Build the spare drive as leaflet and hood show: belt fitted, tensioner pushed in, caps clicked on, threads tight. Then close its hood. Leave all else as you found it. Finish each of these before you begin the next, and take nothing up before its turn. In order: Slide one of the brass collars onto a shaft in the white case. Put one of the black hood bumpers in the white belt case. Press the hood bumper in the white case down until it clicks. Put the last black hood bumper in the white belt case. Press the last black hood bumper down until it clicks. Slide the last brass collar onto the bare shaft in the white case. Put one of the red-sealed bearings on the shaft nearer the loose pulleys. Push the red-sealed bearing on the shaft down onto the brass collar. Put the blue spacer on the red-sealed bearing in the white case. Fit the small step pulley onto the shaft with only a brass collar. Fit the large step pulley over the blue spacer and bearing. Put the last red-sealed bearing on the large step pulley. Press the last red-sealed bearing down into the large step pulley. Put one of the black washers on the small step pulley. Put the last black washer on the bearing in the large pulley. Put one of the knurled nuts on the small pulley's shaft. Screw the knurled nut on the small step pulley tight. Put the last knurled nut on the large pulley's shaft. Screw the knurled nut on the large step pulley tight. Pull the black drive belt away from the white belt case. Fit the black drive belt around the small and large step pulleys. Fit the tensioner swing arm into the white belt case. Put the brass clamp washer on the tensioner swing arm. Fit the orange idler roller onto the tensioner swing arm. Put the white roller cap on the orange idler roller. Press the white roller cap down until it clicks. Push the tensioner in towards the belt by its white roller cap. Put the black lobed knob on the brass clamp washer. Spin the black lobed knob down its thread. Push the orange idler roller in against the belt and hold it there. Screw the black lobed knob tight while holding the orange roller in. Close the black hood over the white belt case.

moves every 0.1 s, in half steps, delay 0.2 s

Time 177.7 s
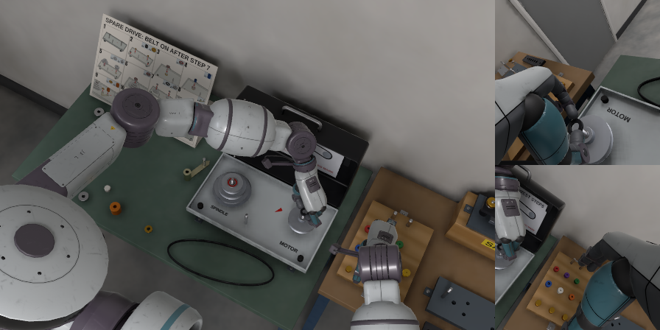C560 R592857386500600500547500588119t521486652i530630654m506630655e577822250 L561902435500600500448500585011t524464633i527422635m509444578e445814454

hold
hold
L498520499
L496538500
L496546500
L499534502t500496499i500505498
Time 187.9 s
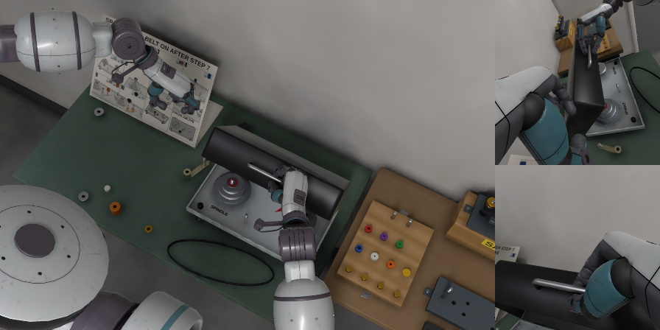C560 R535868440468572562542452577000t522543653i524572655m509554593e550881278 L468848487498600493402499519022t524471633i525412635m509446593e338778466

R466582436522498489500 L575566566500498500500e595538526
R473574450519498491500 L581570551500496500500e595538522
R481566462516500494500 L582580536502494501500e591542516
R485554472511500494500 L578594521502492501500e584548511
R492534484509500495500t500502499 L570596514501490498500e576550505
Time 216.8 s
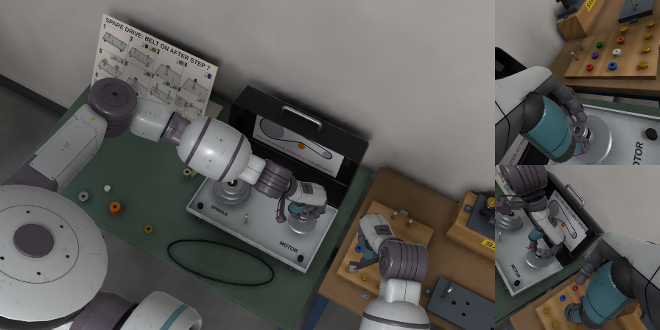C560 R589854389500600500497500600020t521530653i522586654m509555593e574843260 L561903435500600501402500481023t521467654i534426654m509423655e431815461

L500502500498554499500
L500502500498552499500
L500502500500552500500
L500502500500552500500e500566485
L500502500497536501500
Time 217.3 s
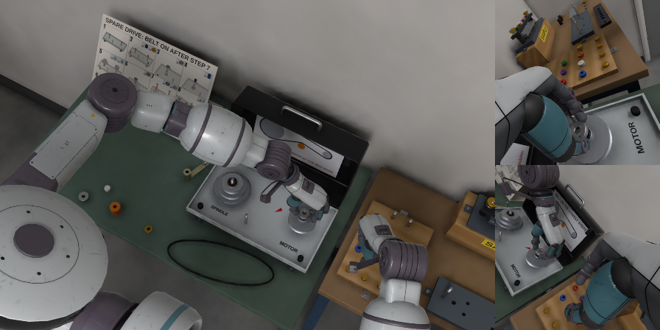C560 R589854388500600500497500600020t521530653i522586654m509555593e574843260 L561903435500600501404500528023t522467654i534426654m509423655e431811462

L500502500497516501500
hold
L500502500500502500500
hold
hold
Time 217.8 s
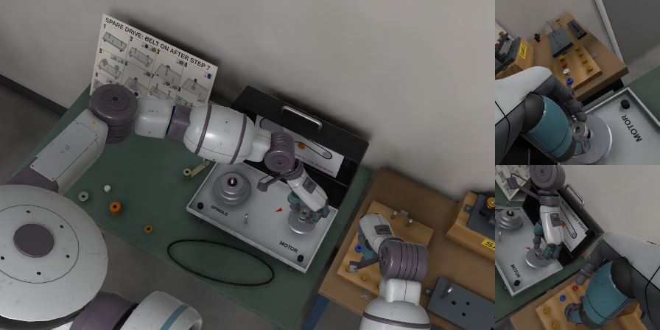C560 R589854388500600500497500600020t521530653i522586654m509555593e573842260 L561903435500600500412500547023t522467654i534425654m509423655e431820460

Lt500488498i499505499m500506498
Lt500498500i500501500m500501500
Lt500501500i500499500m500499500
hold
Lt500500499i500499500m500499500
Lt500501500i500499500m500499500
Lt500504500i500496500m500496500
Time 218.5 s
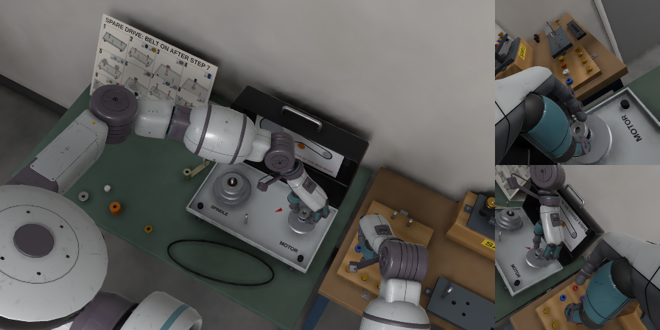C560 R589854388500600500497500600020t521530653i522586654m509555593e573842260 L561903435500600500412500548026t522469654i534424655m509422655e431820460

Lt500505499i500490499m500491499
Lt500502500i500492500m500493500
Lt500498500m500497500
L507500514t500496500
L522504550
L517506559t499498500
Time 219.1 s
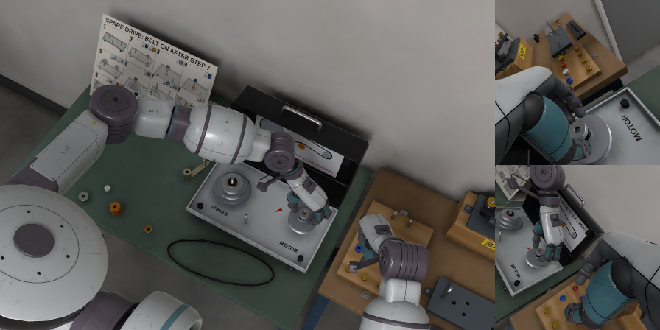C560 R589854389500600500497500600020t521530653i522586654m509555593e573842260 L561903435500600500412500548038t522473653i534415655m509414655e431820460

L478506512
L447502450
L451498408e464474524
L482498417i499507499
L530500475
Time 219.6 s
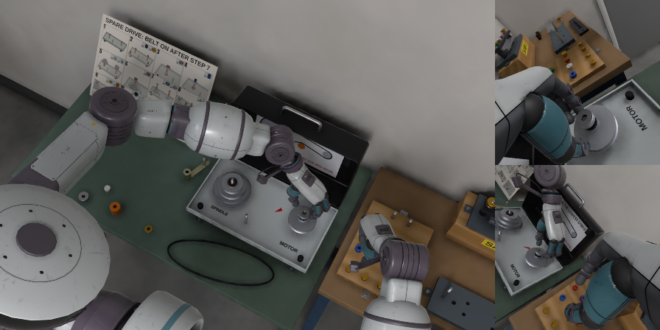C560 R590855389500600500497500600020t521530653i522586654m509555593e573843260 L559904439500600500412500548038t521469653i534408656m509415655e428822461

L559500546i500501500m500502499
L549504590e536520476
L514504582
L467500521t498495499
L438502451
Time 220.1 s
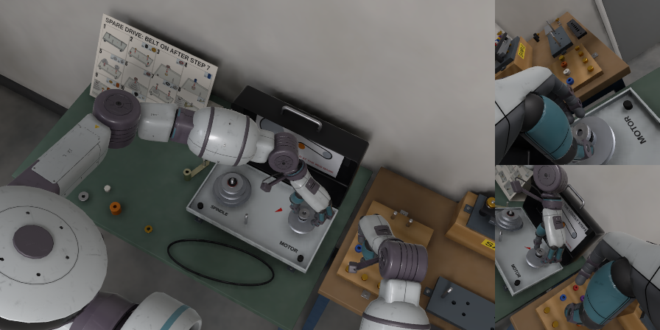C560 R589854388500600500497500600020t521530653i522586654m509555593e574842260 L564904438500600500412500548039t523474654i534415655m509415654e434822458

L448496407e462476523
L482498417e498478506
L531502476e535498484
L561504547e550518473
L551504592e538522477
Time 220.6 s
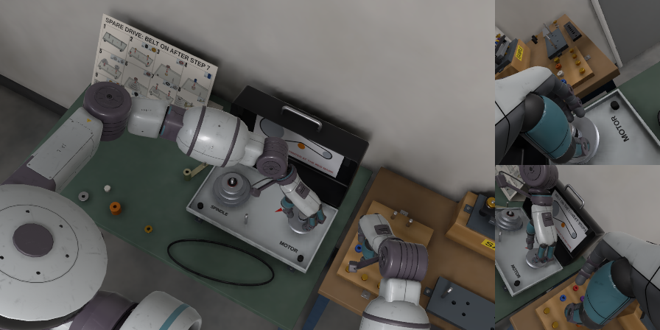C560 R589854388500600500497500600020t521530653i522586654m509555593e573842260 L556903430501600500412500548035t521469653i534415655m509413655e428819462

L513500583
L466498520t497495499
L438500451t500499500
L448498405e462476523
L482500417
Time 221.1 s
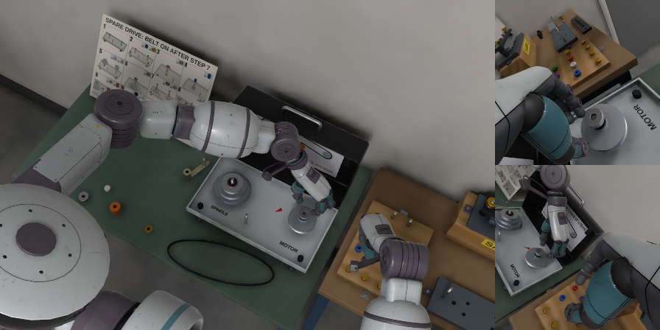C560 R590854389500600500497500600020t521530653i522586654m509555593e574842260 L562904442500600500412500548034t521469653i534415655m509415654e432823459

L531502476
L561502547
L551502592e538520477
L513502583e507508494
L467498521t497494499e466494519
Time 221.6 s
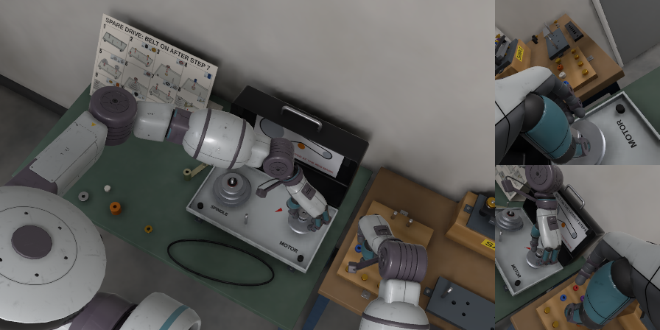C560 R589854388500600500497500600020t521530653i522586654m509555593e573842260 L562904432500600500412500548038t525473654i534415655m509415654e432822459

L438500451t499498500e445484529
L448498407e462478523
L482498417
L532502474
L561502547
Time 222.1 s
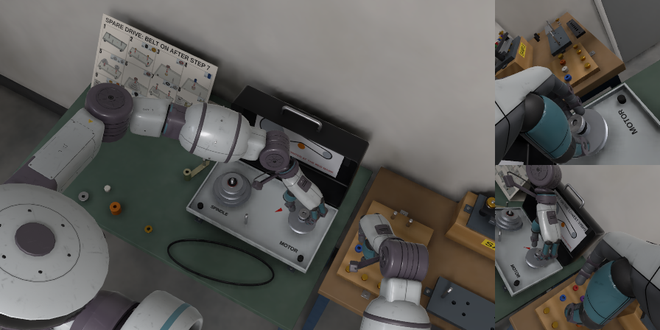C560 R589854389500600500497500600020t521530653i522586654m509555593e573842260 L557903434501600500412500547038t521469653i534413655m508409656e427820462

L551502592t500501500e538520477
L513502583t496496499e507510494
L467498521e467494517
L438500451e445484529
L448498407e462478523
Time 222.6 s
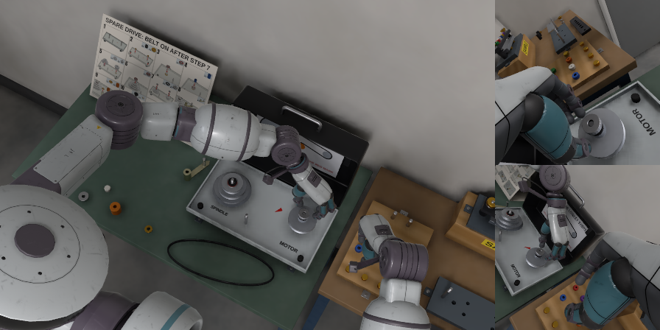C560 R589854388500600500497500600020t521530653i522586654m509555593e574842260 L565904441500600500412500548037t522472654i534415655m509415654e434823458

L470500405e489482511
L488502439e501490503
L499500482
hold
hold
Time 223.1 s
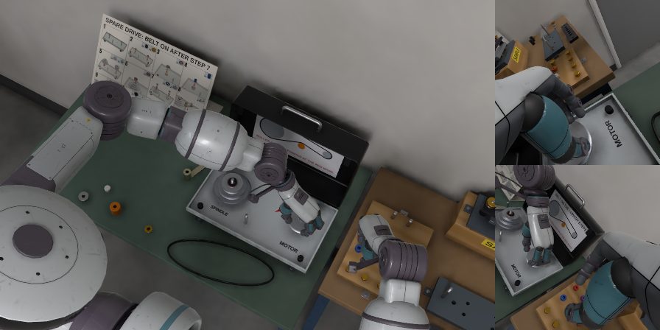C560 R589854388500600500497500600020t521530653i522586654m509554593e573843260 L555904426500600501412500548034t521469653i534415655m509415654e427819462

L534500527
L562498558
L560502585e544522473
L527504591e518512488
L482500544t496493499
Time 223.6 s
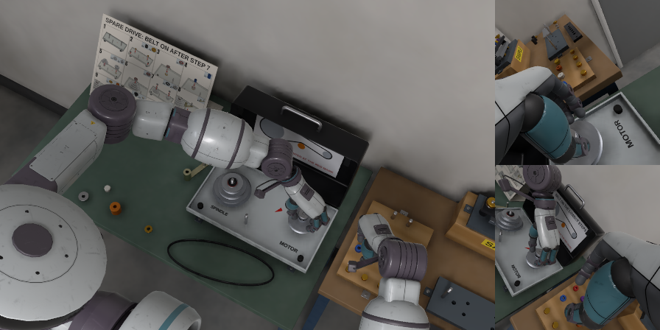C560 R588854388500600500497500600020t521530653i522586654m509555593e574842260 L561903432500600500412500548035t523470654i534415655m509415654e432821459

L442502472t499498500
L441500417e453478526
L468498405e486478512
L517500455i499504499e524494490
L557504526i500501500e547516474
